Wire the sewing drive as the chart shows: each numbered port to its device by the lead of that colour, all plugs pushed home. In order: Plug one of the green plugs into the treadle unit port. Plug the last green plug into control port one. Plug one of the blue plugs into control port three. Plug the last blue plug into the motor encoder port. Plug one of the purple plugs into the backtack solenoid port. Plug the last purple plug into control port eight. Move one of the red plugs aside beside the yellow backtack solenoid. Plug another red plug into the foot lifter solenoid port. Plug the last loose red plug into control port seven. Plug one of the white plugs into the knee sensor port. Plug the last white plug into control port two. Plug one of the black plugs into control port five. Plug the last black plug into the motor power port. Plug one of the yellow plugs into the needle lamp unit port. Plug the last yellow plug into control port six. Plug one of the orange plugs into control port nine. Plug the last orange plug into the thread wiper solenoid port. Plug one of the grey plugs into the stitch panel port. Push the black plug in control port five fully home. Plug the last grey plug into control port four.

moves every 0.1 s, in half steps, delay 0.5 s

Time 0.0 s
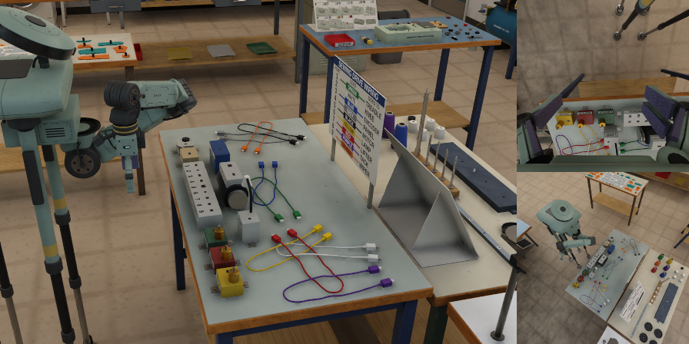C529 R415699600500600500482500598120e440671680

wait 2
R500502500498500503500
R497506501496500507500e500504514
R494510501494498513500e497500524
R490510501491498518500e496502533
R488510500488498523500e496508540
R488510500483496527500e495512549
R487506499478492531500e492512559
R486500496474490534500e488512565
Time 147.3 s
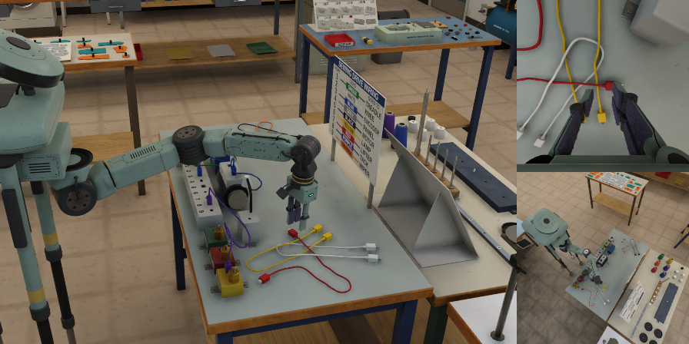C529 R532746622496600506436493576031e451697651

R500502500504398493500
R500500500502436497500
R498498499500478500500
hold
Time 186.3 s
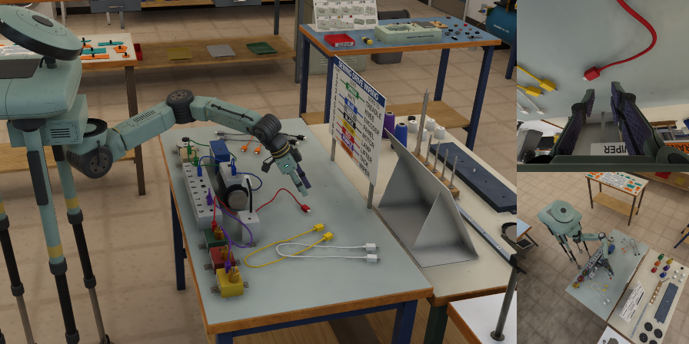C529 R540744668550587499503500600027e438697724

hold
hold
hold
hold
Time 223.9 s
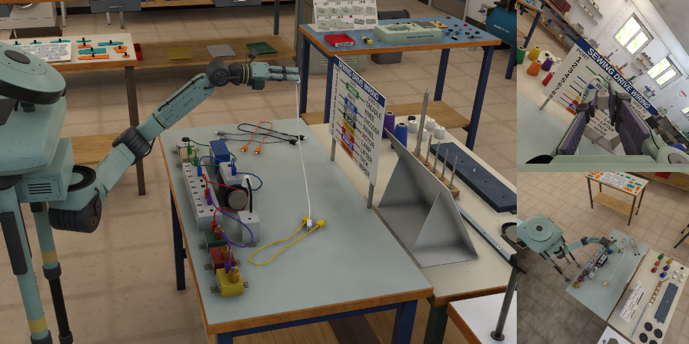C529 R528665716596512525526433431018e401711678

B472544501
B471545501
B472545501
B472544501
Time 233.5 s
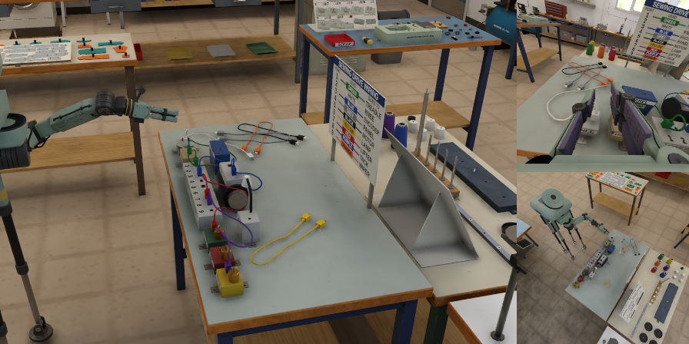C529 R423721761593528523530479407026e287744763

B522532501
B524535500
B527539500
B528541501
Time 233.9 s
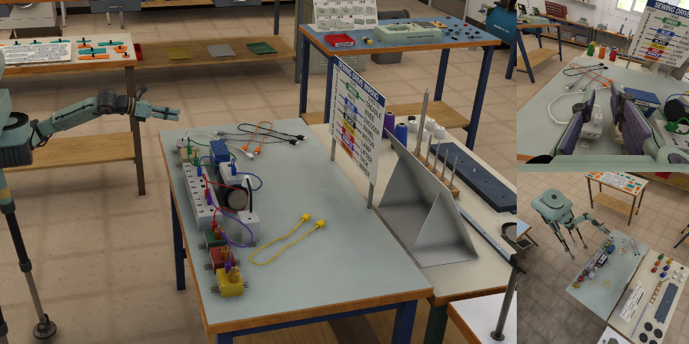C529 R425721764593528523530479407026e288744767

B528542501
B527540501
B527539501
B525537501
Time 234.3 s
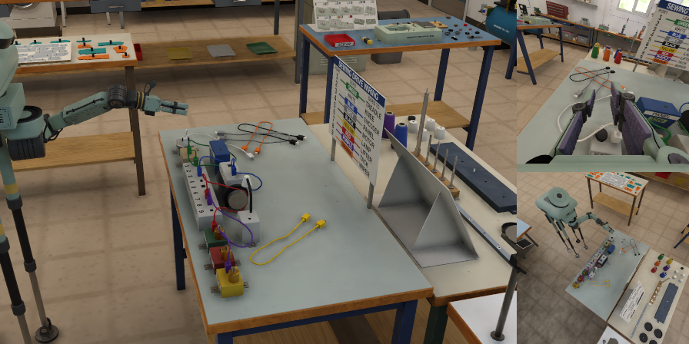C529 R432721779593528523530479407026e295744781

B523534500
B521530500
B517524501
B513519501
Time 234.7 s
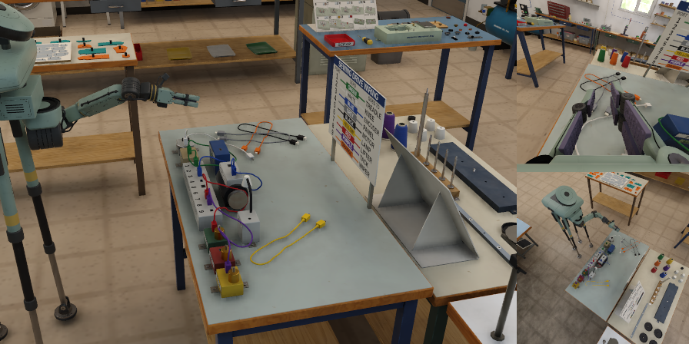C529 R441721799593528524530479407026e304744801

B509513500
B504507500
hold
hold
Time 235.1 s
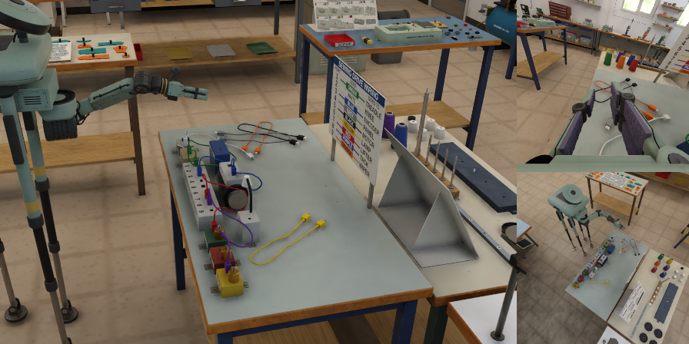C529 R448721816593528524530479407026e312744817

hold
hold
hold
R502500497497500501505
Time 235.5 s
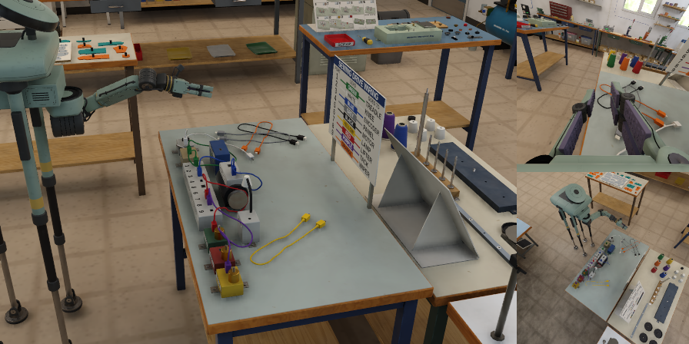C529 R452721823593528524530479407026e315744824

R511506483487496506500
R521512470474492512500
R526512462468490513500
R527512460467488515500
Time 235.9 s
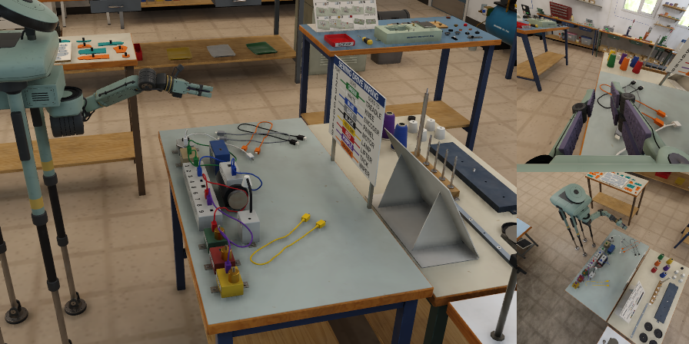C529 R451721823593528524530479407026e315744824

R527514460469488516500
R526514462470488514500
R526512462470486514500
R526512462472484515500
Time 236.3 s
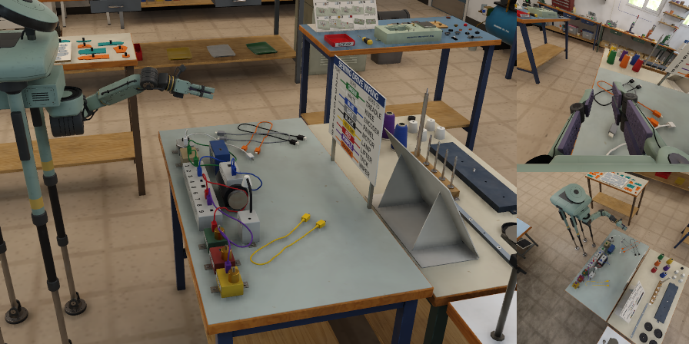C529 R453722820591534523534471410031e319742825

R527514460472484515500
R526514462472484515500
R525512464473482516500
R526512462473480516500
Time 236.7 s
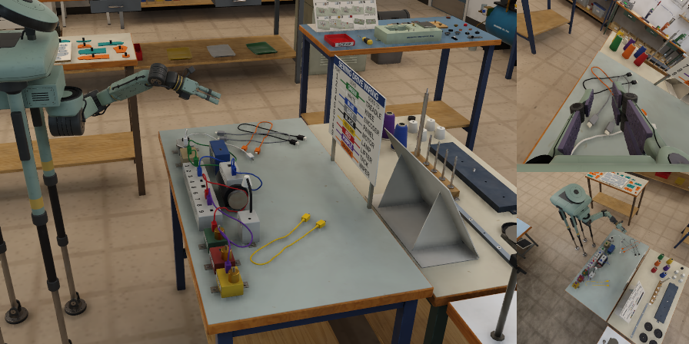C529 R459725811584550521545456423031e333737827

R527514460473480516500
R527514460475480517500
R526512462478480517500
R524512461478478517500e557476481
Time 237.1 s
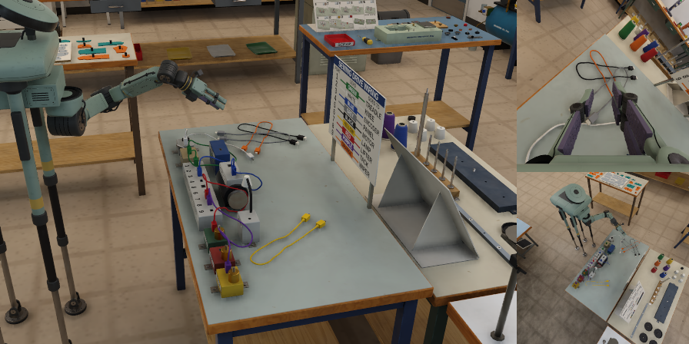C529 R465728803575563518559447439031e347732827

R523512463478476517500
R526512462478476517500
R527512460479476518500
R526512462481476519500
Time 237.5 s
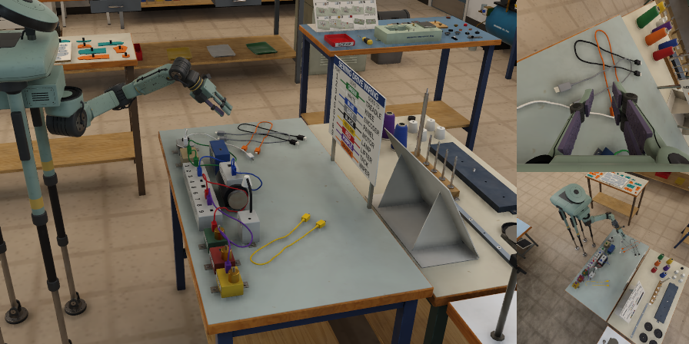C529 R470731794563576515574446460031e362728824

R524512461482474517500
R524512461482474517500
R526512462484474518500e551472463
R526512462486474519500
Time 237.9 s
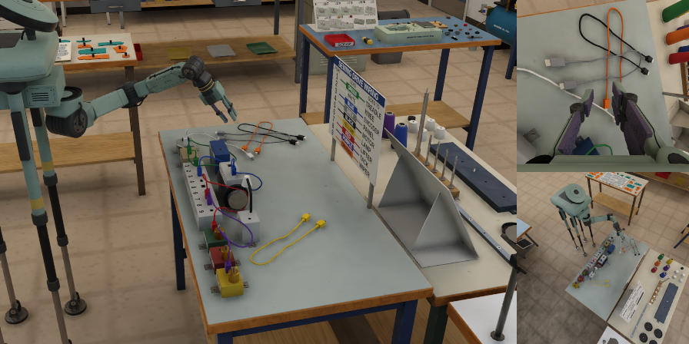C529 R476734786551585511586452483031e375723818

R526512462486472519500
R526512462487472520500
R524512461490472520500e535446458
R524512461490472520500e535444456
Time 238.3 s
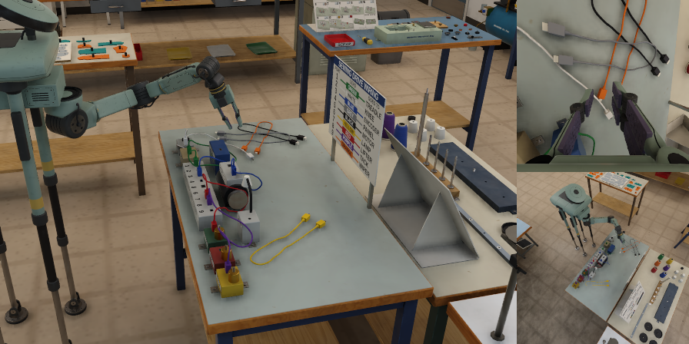C529 R481737777536593507593463506031e388721810

R525514464490472520500e541466445
R525524464490474520500e540482443
R518526476495482511500e529492461
R508520486499490506500
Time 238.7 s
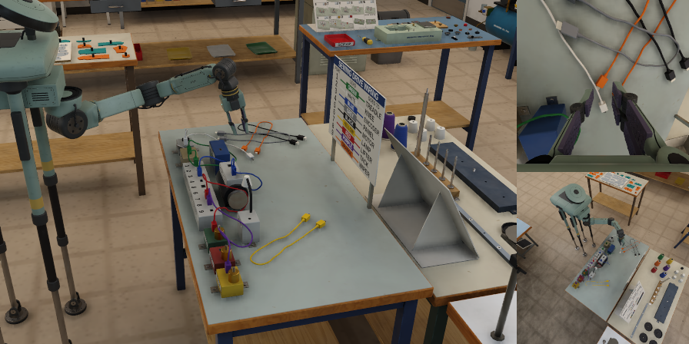C529 R487739769520598503594480529031e399716800

R501514494
R501506498
hold
hold
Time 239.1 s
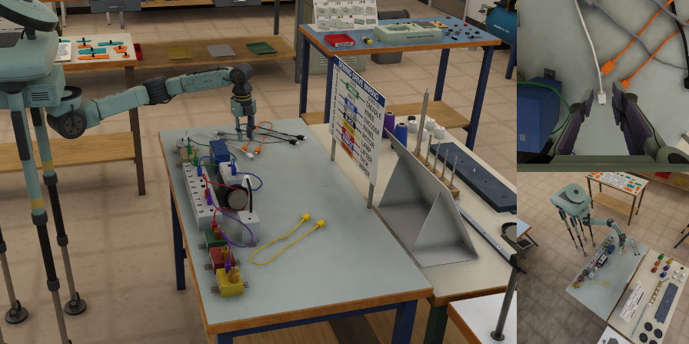C529 R492743761504600498587497548031e407707789

hold
R506522490493500496500
R511544479488498493500
R509550485492498495500
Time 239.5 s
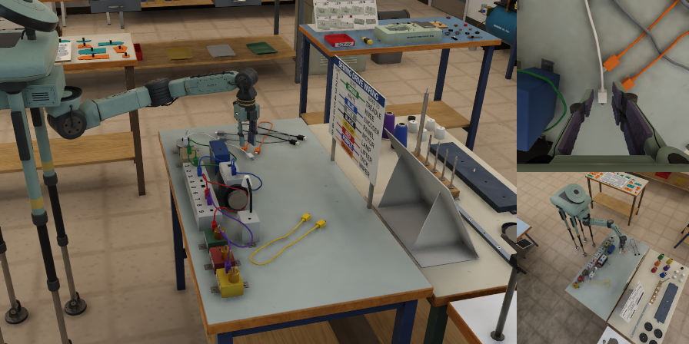C529 R493746759501600498585500552031e409708786

R503538495
R500524500
R499514502
R500508500
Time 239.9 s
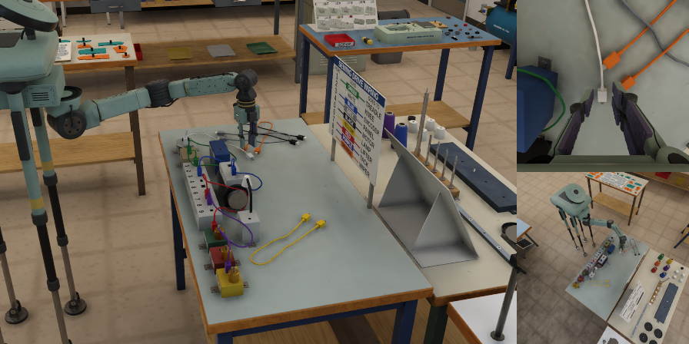C529 R494749757503600495585500552031e409709787

hold
R501500498498500499481
R500500500
hold
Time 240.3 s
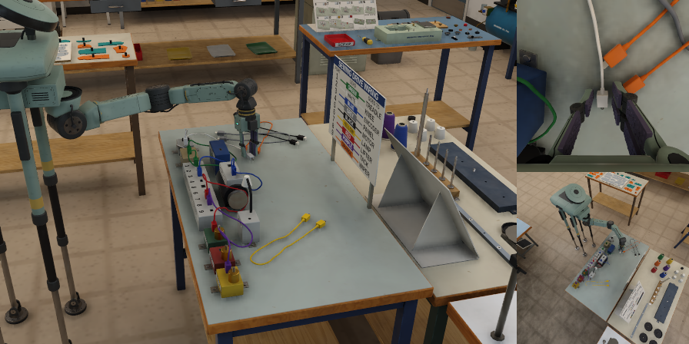C529 R494756756505600492585500553031e408715788

hold
hold
hold
hold
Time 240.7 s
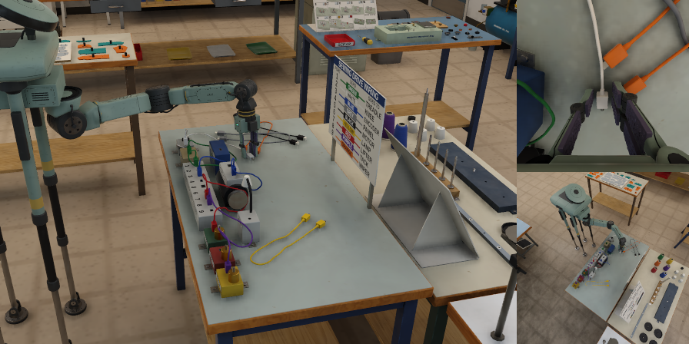C529 R495757756505600492585500553028e408716788

R500500500500500500490
R500496500
R500480500
R500460500
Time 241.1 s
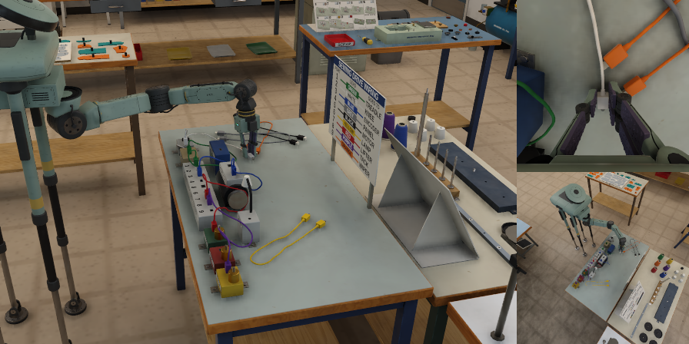C529 R494757756505600492585500553018e408716789

R500438500e504460490
R500422500e504448486
R500414500
R498416499
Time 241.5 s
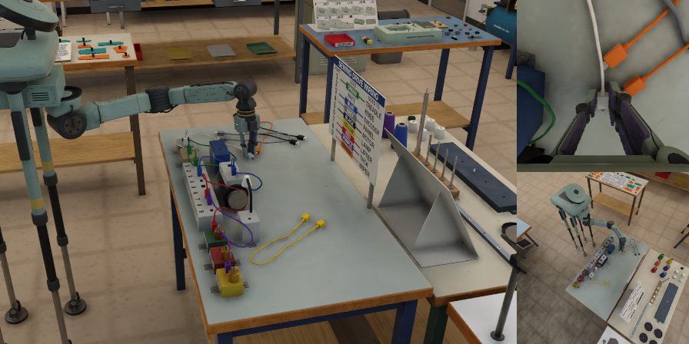C529 R494756756505600492585500553018e408716789

R498450499
R500484500
hold
hold
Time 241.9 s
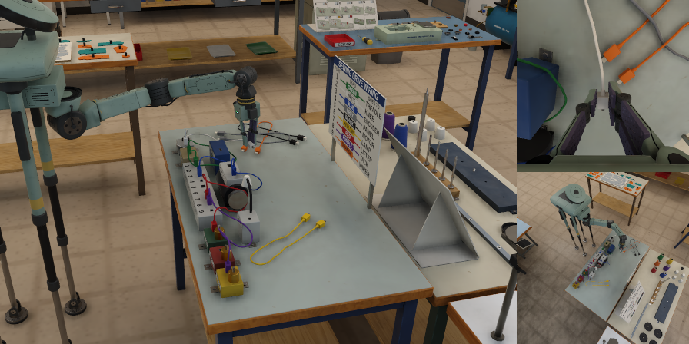C529 R495742756505600492585500553018e408708787

B499499500
B490498500
B475495500
B462493500
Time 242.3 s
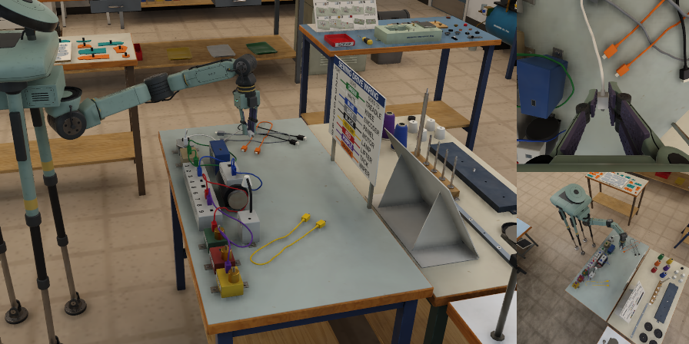C529 R494733756505600492585500553018e409702784

B456491500
B461492500
B475495501
hold
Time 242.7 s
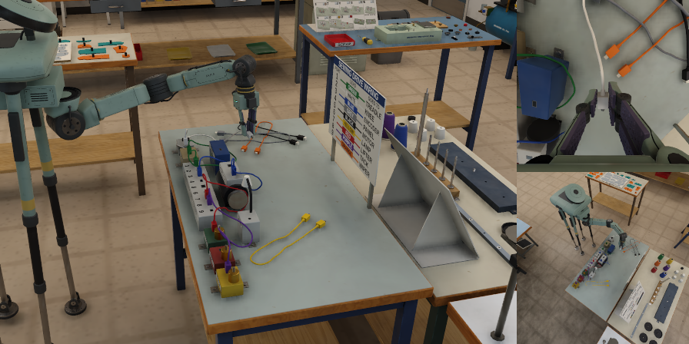C529 R492734755505600492585501553018e408702783

hold
hold
hold
hold
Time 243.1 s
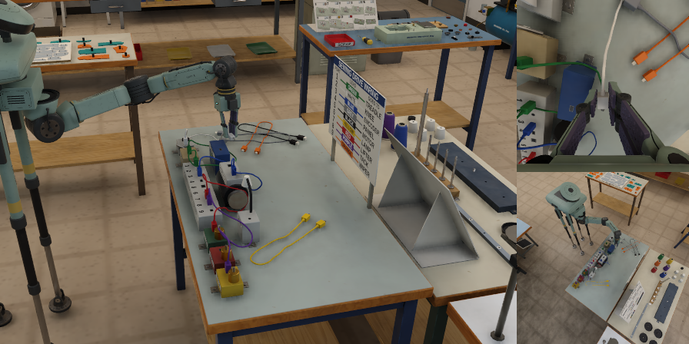C529 R475733749506600492585500553018e392702777

hold
hold
R508494484504512490500
R515488469507524481500
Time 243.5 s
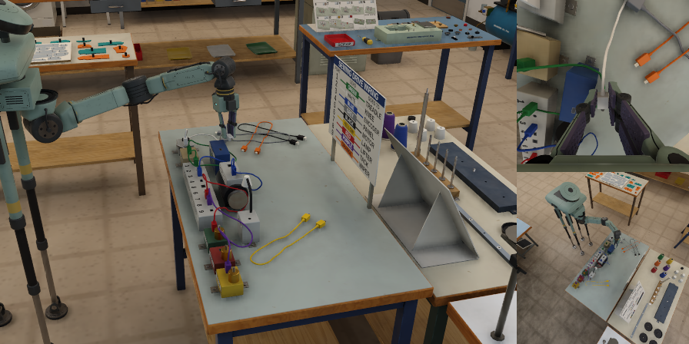C529 R475733749505600492585500553018e390702777

R516488463509528477500
R518488464511528479500
R518488464511528479500
R519488462511528479500
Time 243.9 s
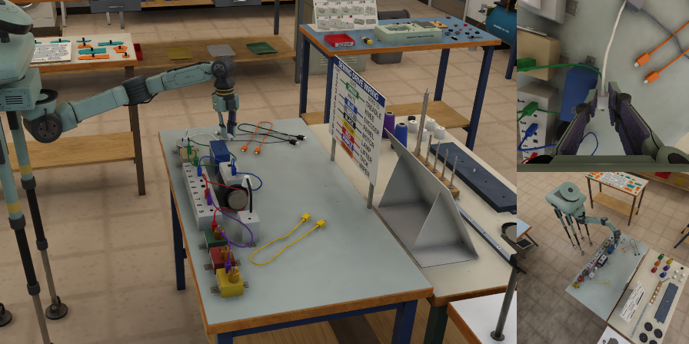C529 R475733749506599492585499552018e390702777

R518490464513526480500
R516490463514526481500e498490499
R516488463515528479500
R516486463517528480500
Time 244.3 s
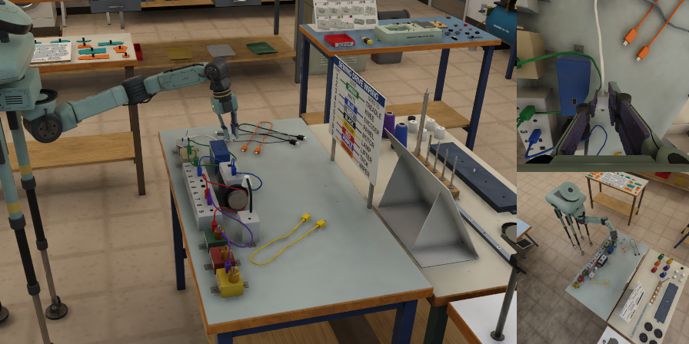C529 R479730741521598497593482533018e389702778

R514488462517526480500
R513488461519524481500
R507488462519524481500
R503488462521524482500
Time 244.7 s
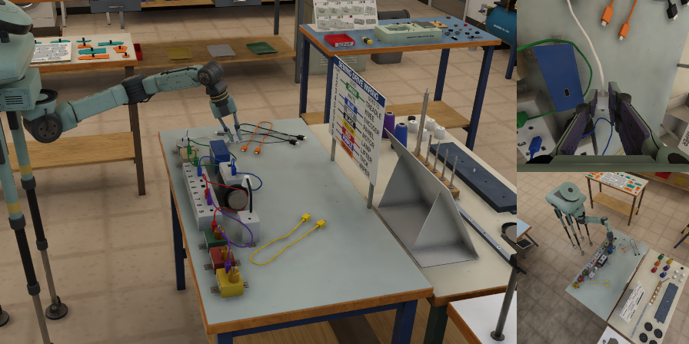C529 R482728733535594501593465511018e389701778

R494488464521524482500
R487488464523524481500e491480506
R481488470523522481500
R475488473524522484500
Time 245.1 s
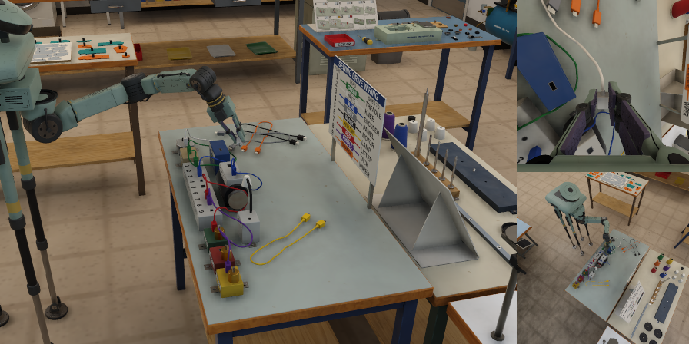C529 R485725724549587505587452488018e389700777

R470490477525520487500
R466488479527520484500
R465488485527518484500
R463488487527518486500
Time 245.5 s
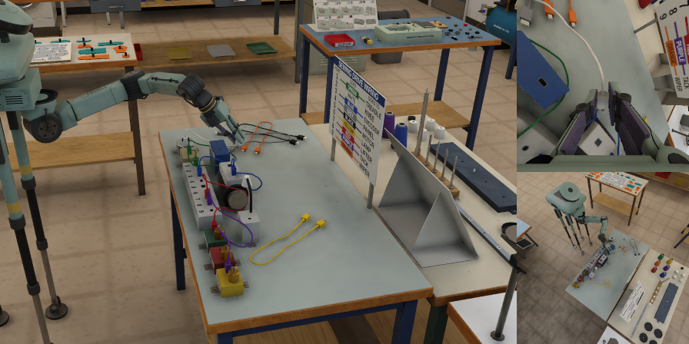C529 R483723716562578509575445464018e388698777

R465488488530516486500
R464488490530516486500
R462492488530516486500e490486505
R463496491529514487500e496502507
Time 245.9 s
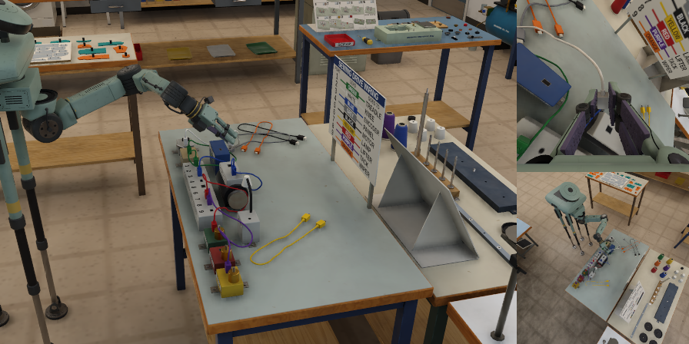C529 R477720712573567512561445443018e386694780

R463498491530512486500e497496501
R463498491532512487500e500500500
R462500488532510487500e505504496
R462500488532510487500e504494490
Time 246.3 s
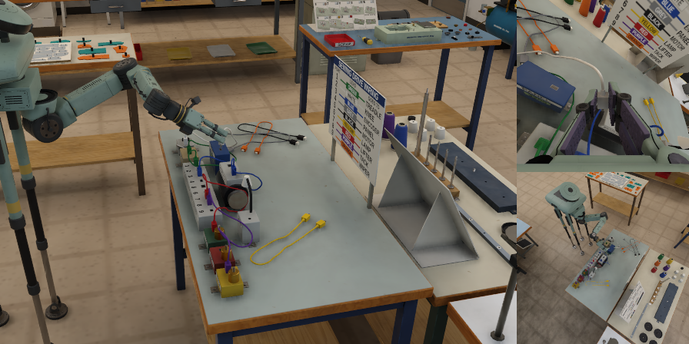C529 R469718709582555516546453425018e382688782

R461500490535508486500e501480487
R461502490535508486500e505488484
R461514490533506488500e513504482
R466530491531504488500e518506478
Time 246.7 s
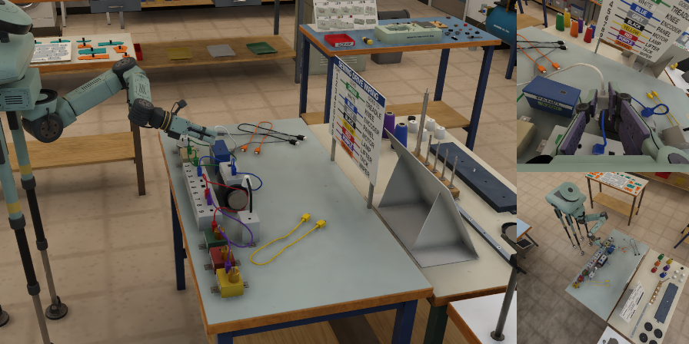C529 R460717707589542519534468412018e381688783

R478560493521502492500
R490584496
R498572499
R500544500
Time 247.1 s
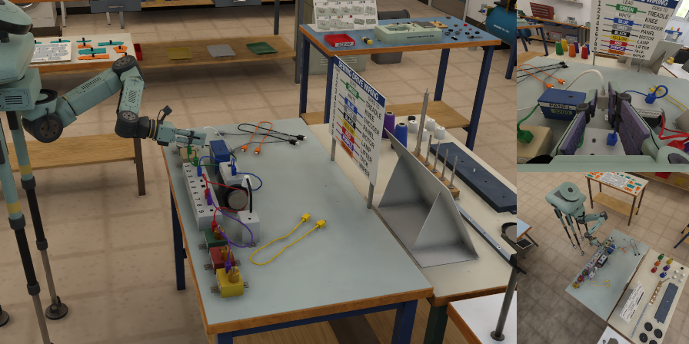C529 R452718705594527521525488404018e382686781

R499516502
R500504500
hold
R500500500
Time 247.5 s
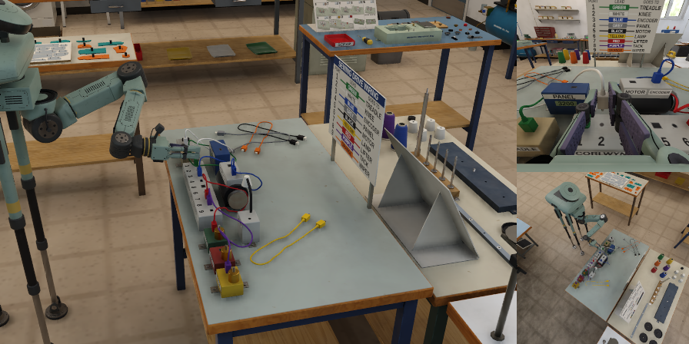C529 R448731704595520523524499403018e387690776

hold
hold
hold
hold
hold
